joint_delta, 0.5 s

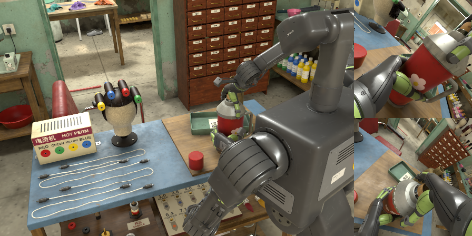R joints 120 34 -123 119 -113 75 -71, 474 -154 208, -1 0 -100, 93 -36 0, 96, tips 15 -24 116, 21 118 117, 4 118 118, -12 119 114, -28 116 94. L joints 23 7 -68 94 -47 -47 154, 471 -153 98, 47 -86 -21, -88 -47 -1, 96, tips 19 12 123, 22 -108 123, 5 -103 126, -12 -103 122, -28 -104 102. Torso joints 437. Base. Camera -324 632 859, 71 -47 -53, -58 -81 -5

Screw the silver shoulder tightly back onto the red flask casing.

R498639474501504213013500t500500500i500500500m500500500r500500500l500500500 L500501501499507500500491t502450502i498530506m499518499r500508501l500500500 B500500500
